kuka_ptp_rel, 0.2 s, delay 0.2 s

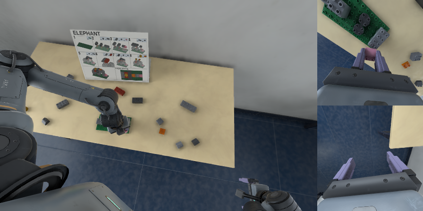R joints -15 5 7 122 20 -109 32, 330 -330 137, 0 0 -100, 84 54 0, 94. L joints 45 67 -93 126 -59 -39 16, 228 285 81, 0 0 -100, 85 -53 0, 31. Torso joints 515. Base. Camera 205 34 862, 29 22 -93, 60 -80 0

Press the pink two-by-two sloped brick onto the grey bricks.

L: PTP_REL {A1 -2.23, A2 5.83, A3 0.34, A4 -0.50, A5 5.25, A6 2.74, A7 5.22}
L: GRIP(0.1)
